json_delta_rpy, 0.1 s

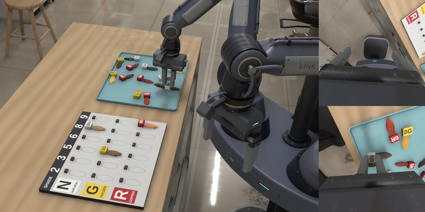R 141 -457 904, 0 0 -100, 54 -84 0, 19. L 432 109 1153, 0 0 -100, 0 -100 0, 110. Camera 952 540 1748, -49 -63 -59, -80 59 3

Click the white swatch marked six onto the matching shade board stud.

{"right": {"position": {"x": 16.8, "y": 1.3, "z": 4.8}, "rotation": {"roll": 0.0, "pitch": 0.0, "yaw": -7.5}, "grip": 0.00}}
